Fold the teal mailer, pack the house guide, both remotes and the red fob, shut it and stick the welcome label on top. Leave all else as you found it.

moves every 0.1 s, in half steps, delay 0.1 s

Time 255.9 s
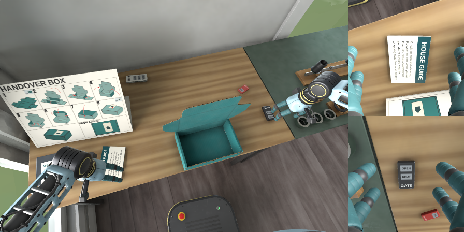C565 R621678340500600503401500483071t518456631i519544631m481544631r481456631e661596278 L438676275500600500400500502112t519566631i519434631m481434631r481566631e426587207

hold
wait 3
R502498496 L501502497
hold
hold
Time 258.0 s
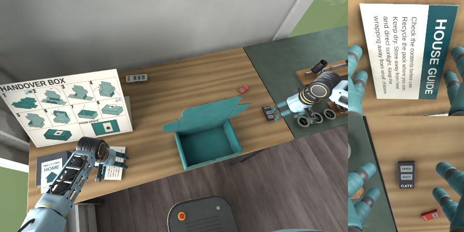C565 R621678340500600504401500483071t518456631i519544631m481544631r481456631e661596278 L438702292500600500400500502107t519562632i519439632m481439632r481561632e434610224

hold
hold
Lt500495500i500505500m500505500r500495500
Lt500491500m500510500r500491500
Lt500496500i500505500m500504500r500495500
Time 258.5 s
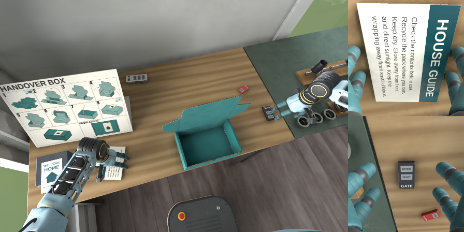C565 R621678340500600503401500483071t518456631i519544631m481544631r481456631e661596278 L438703292500600500400500502108t519562631i519438631m481438631r481562632e434611225

Lt500502500i500505500m500504500r500497500
Li500505500m500499500r500502500
Lt500493501i500509502m500510502r500491502
Lt500484501i500519502m500521502r500479502
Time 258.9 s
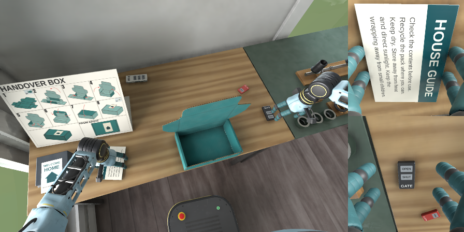C565 R621678340500600503401500483071t518456631i519544631m481544631r481456631e661596278 L438703292500600500400500502100t519560631i519444631m481443631r481558631e434611225

Lt500479501i500527502m500529501r500470501
L501494497i500528501
L501470497i500529501m500529500
L501440497
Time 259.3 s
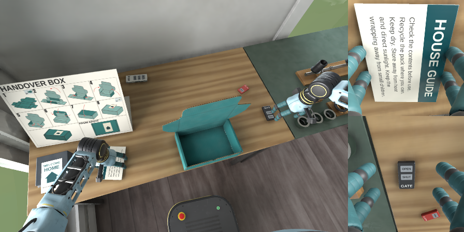C565 R621678340500600503401500483071t518456631i519544631m481544631r481456631e661596278 L438703292500600500400500502094t519555631i519445631m481445632r481555632e434611224

L506400499500502500500
L520376495500506500500
L559380489500520500500
L602406479500534500500
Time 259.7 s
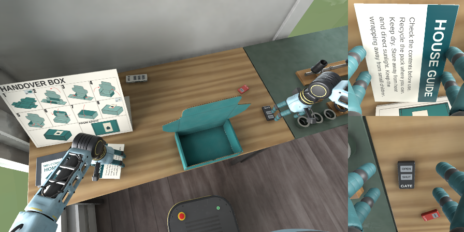C565 R621678340500600503401500483071t518456631i519544631m481544631r481456631e661596278 L438691292500600501400500503094t519555631i519445631m481445632r481555632e431605221

L639442474497548499500
L661468472497556499500
L672484479497560499500
L677492490499560498500
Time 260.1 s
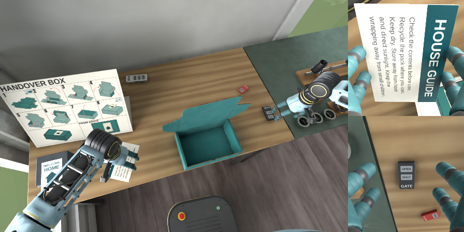C565 R621678340500600503401500483071t518456631i519544631m481544631r481456631e661596278 L454679289499600501402499520094t519555631i519445631m481445632r481555632e430602220

L673492511499560498500
L671494531499560498500e566564600
L668492547500560500500
L667492557502560499500
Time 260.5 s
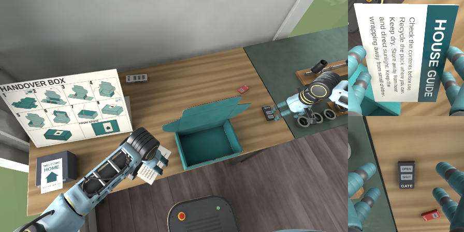C565 R621678340500600503401500483071t518456631i519544631m481544631r481456631e661596278 L484678289499600500416500555094t519555631i519445631m481445632r481555632e436611231

L664492561502560499500
L664492561501560497500
L662492562502560499500
L660494562502558499500
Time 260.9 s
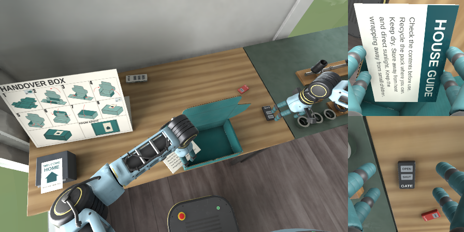C565 R621679340500600503401500483071t518456631i519544631m481544631r481456631e661596278 L508677298499600500436500577094t519555631i519445631m481445632r481555632e453619250

L642516556502552499500
L617544546502542499500
L576580528502526499500
L536604513
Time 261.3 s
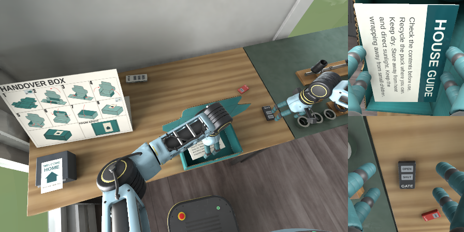C565 R621679340499600503401500483071t518456631i519544631m481544631r481456631e661596278 L535679309499600499465500594094t519555631i519445631m481445632r481555632e473619263

L511608503
L499600498503502498500
L496578498
L495560496
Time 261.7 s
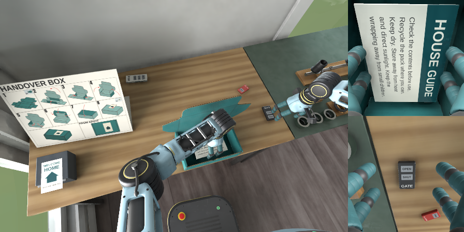C565 R621678340500600503401500483071t518456631i519544631m481544631r481456631e661596278 L540695311499600499471500596094t519555631i519445631m481445632r481555632e483623263

L496536498
L495520496
hold
hold
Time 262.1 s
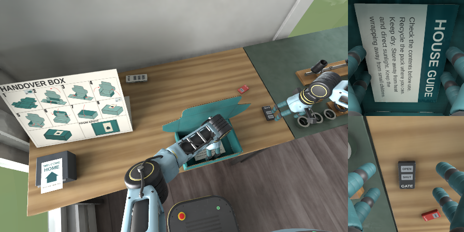C565 R621679340499600503401500483071t518456631i519544631m481544631r481456631e661596278 L540703311500600500471500596094t519555631i519445631m481445632r481555632e485625262

hold
R494530518t500511500i500489500m500489500r500511500e478512521 L496502498t500491502i500514502m500514502r500487502
R491564539t500504500i500494500m500494500r500506500e455530537 L496494498t500499500i500501500m500500501r500500501
R487596552500498500500t500504500i500496500m500496500r500503500e432548546 L496472498t500502500i500498500m500498500r500502500
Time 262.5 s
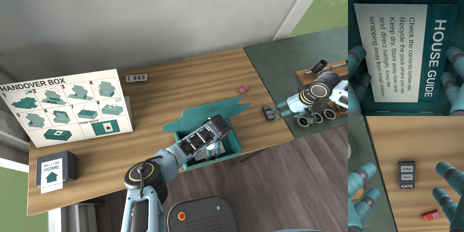C565 R621679340499600503401500483068t518458631i519542631m481542631r481458631e660596278 L540703311500600500471500596094t519555631i519445631m481445631r481555632e485625262

R487608552t500504500i500495500m500495500r500505500e421558546 L496442498t500504500i500496500m500496500r500504500
R491604536t500504500 L496404498t500504500i500496500m500497500
R495592515t500504500 L491378494500498500500t500503500
R499560503t500503500i500495500m500495500r500505500 L473372486498486501500t500502500m500498500
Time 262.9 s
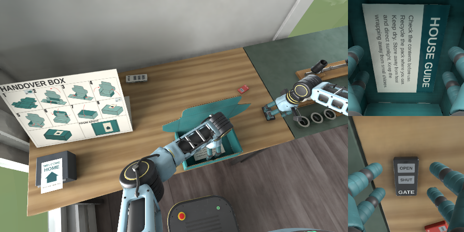C565 R619696348499600502402499482054t518465631i519535631m481535631r481465631e649604286 L539696311500600501471499596102t519559631i519441631m481441631r481559632e482624263

R499532498t500501500i500499500m500499500r500501500 L448382476498470501500i500499500r500501500
L411416463498448501500
L384450452498432501500
L365476444497420499500
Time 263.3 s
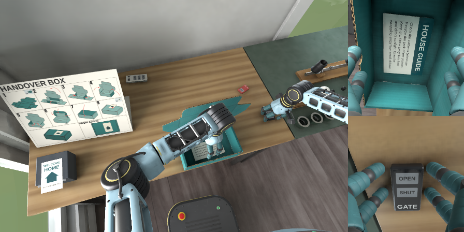C565 R620703349499600503402500482049t518467631i519532631m481533631r481468631e645608287 L533677308500600501459499591106t519561631i519439631m481439631r481561632e471620262

Ri500502500 L357488442497416499500
L356492441497414499500
Ri500503500 L356492441498412501500
L355492439498412501500
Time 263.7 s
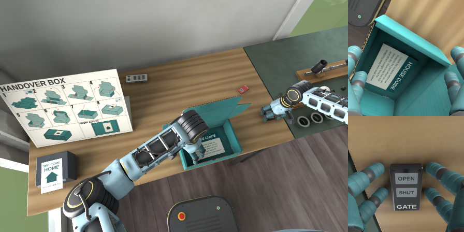C565 R619703349499600503402500482049t518466631i519532631m481533631r481467631e645608287 L512674299501600501424500565107t519561631i519439631m481439631r481561632e453620249

L355492439498412501500
Ri500503501 L353490440498412501500
Rt500501501 L356490441498412501500
L356490441498414501500
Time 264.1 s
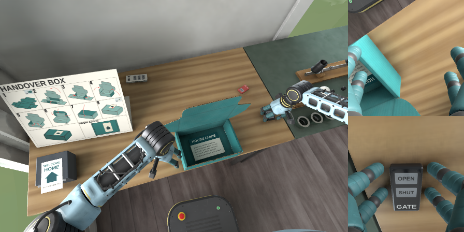C565 R619703349500600503402500482051t518466631i519533631m481533631r481467631e644608287 L489672290500600501402500521107t519561631i519439631m481439631r481561632e439614232

L358490441498416501500
Rt500502500 L371490446498422501500
Ri500501500 L389492453498432501500
L425494469500454500500
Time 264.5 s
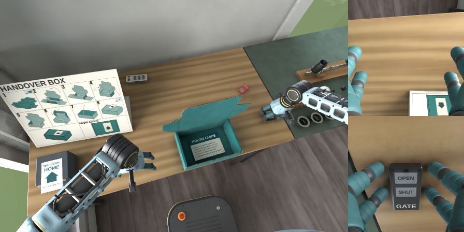C565 R619703349500600503402500482052t519466632i519534631m481533631r481467631e644608287 L466671281500600501403500475107t519561631i519439631m481439631r481561632e429601216

hold
Rt500502499
hold
Ri500501500
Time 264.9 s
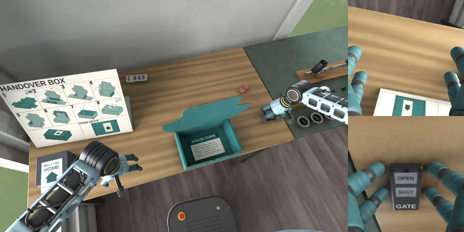C565 R619703349500600503402500482051t519467631i519534631m481533631r481467631e644608287 L457670277500600501410501456107t519561631i519439631m481439631r481561632e427593210

Rt500499500i500501500
Rt500505500i500495500m500495500r500505500 Lt500488500i500512500m500511500r500490500
hold
Rm500495500r500505500 Lt500489500i500511500m500511500r500490500
Rt500504500i500495500m500495500r500506500 Lt500489499i500511499m500510499r500491499
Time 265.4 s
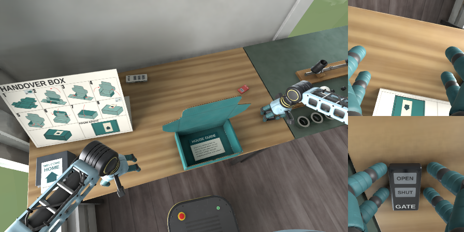C565 R619703349499600503402500482045t519471631i519532631m481530631r481470631e644608287 L457670277500600501410500456090t519552632i519447631m481446632r481554632e427593210

Rt500504501i500495500m500495500 Lt500489500i500511500m500510499r500491499
Ri500495500 Lt500490500i500511500m500511500r500490500
Ri500495500m500500499r500500499 Lt500495500i500505500m500505500r500490500
Rt500502499m500496499r500505499 Lt500497500i500504500m500505500r500495500
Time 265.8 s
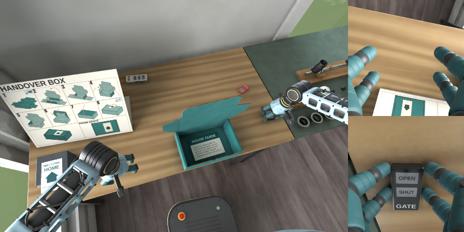C565 R619703349499600503402500482038t519475631i519529631m481527631r481474632e644608287 L457670277500600501410500456065t519540631i519458631m481457631r481544631e427593210

Rt500507498i500489498m500488497r500513497 Lr500496500
Rt500512496i500482495m500480495r500520494 Lt500496500i500506500m500506500r500496500
R503488498t500514496i500479494m500478493r500521493 Lt500499500i500501500m500501500r500499500
R503464498t500513496 Lm500501500r500499500
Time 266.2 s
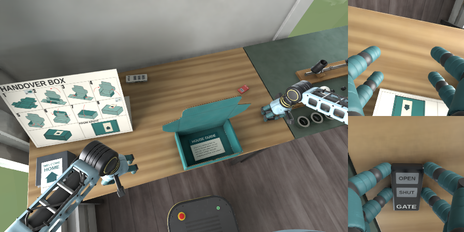C565 R619703349499600503402500482036t519476631i519528631m481527631r481475631e644608287 L457670277500600501410500456059t519537631i519462631m481462631r481538631e427593210

R501428497 Lt500502500i500499500
R496394493 Lt500501500
R479380478
R452388452500498500500
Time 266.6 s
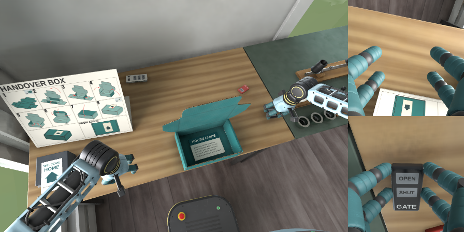C565 R619697349499600503402500482035t519477631i519527631m481526631r481476631e649604285 L457670277500600500410500456057t519537631i519463631m481463631r481537631e427593210

R423416425500496500500e534466484
R401448404498494501500e518480491
R384472395498494501500e499494503
R371484401498494501500
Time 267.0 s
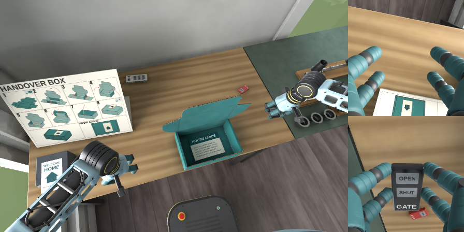C565 R611680342500600505402501481035t519477630i519527631m481526631r481476631e656598282 L457670277500600500410500456057t519537631i519463631m481463631r481537631e427593210

R359488415498494501500
R350486435498494501500
R343484451498494501500
R340482462498492501500
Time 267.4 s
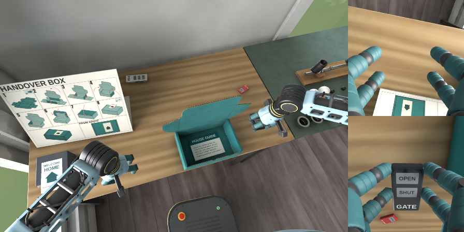C565 R588677326499600504403500477035t519477630i519527631m481526631r481476631e651600286 L457670277500600501410500456057t519537631i519463631m481463631r481537631e427593210

R339482467e384522555
R338482470500494500500 L501498497
R355502474500494500500
R384534479501494502500
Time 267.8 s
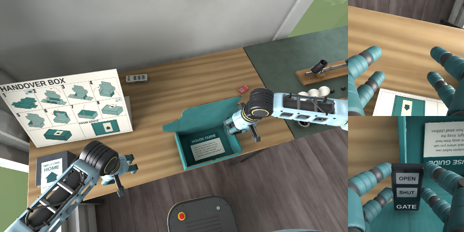C565 R562675320500600503403501474035t519477630i519527631m481526631r481476631e633604295 L457670277500600500410500456057t519537631i519463631m481463631r481537631e427593210

R425572485
R461602491
R488608496
R501598497
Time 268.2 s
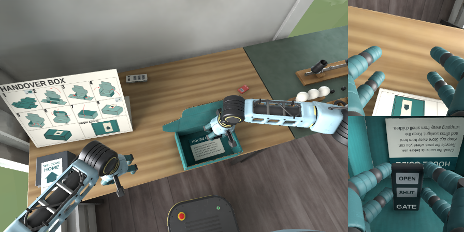C565 R546683318500600503404501472035t519477630i519527631m481526631r481476631e618610296 L457670277500600501410500456057t519537631i519463631m481463631r481537631e427593210

R503578498
R503562498
R503544498
hold
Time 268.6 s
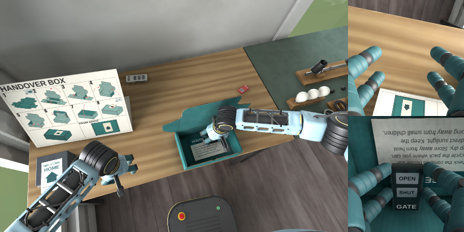C565 R546696318499600503404500472035t519477630i519527631m481526631r481476631e614615293 L457670277500600501410500456057t519537631i519463631m481463631r481537631e427593210

hold
hold
hold
R504500500t500506498i500490497m500489497r500510497
R503494498t500499500i500500501m500499500r500499500
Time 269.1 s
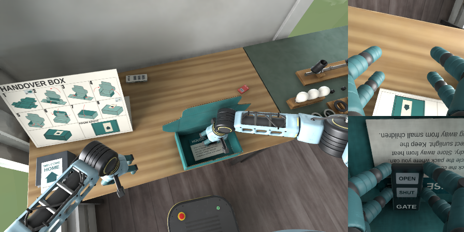C565 R545700318499600503404500472035t519477630i519527631m481526631r481476631e613617293 L457670277500600501410500456057t519537631i519463631m481463631r481537631e427593210

R502472496t500498500i500502500m500502500r500498500
R499444491t500496500i500504500m500504500r500496500e513474513
R493410481t500493500i500507500m500507500r500493500e517462520
R491386470t500493500i500506500
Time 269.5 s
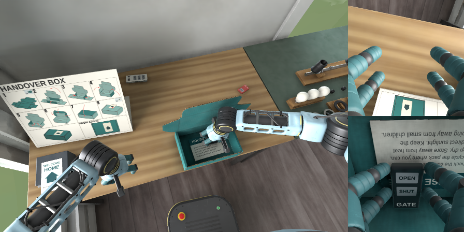C565 R545695317499600504404500472041t519473631i519530631m481529631r481472631e615615293 L457670277500600501410500456057t519537631i519463631m481463631r481537631e427593210

R512384469499502498500i500502500m500503500
R545396477497506499500r500498500
R588426495497510499500
R621454510496512500500
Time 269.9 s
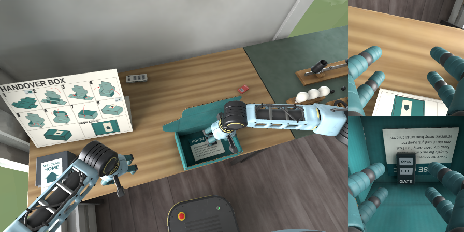C565 R548678313499600504404500473051t519467631i519534631m481533631r481467631e621609296 L457670277500600501410500456057t519537631i519463631m481463631r481537631e427593210

R641476519496514498500
R647486522494514499500
R650490523496516498500
R648490524496516498500
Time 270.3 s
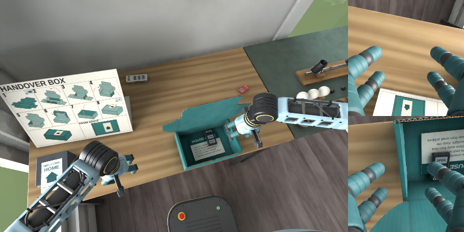C565 R566674316499600503402499479051t519467631i519534631m481533631r481467631e639604292 L457670277500600501410500456057t519537631i519463631m481463631r481537631e427593210

R636490522496514498500e586460452
R617490519496512498500
R578492513
R544496506
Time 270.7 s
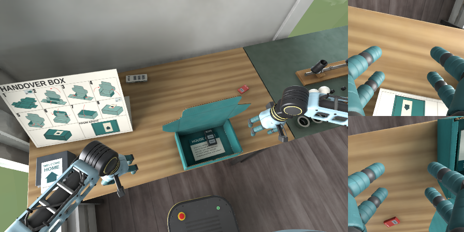C565 R590672320499600500401499488051t519467631i519534631m481533631r481467631e654598284 L457670277500600501410500456057t519537631i519463631m481463631r481537631e427593210

hold
hold
hold
hold
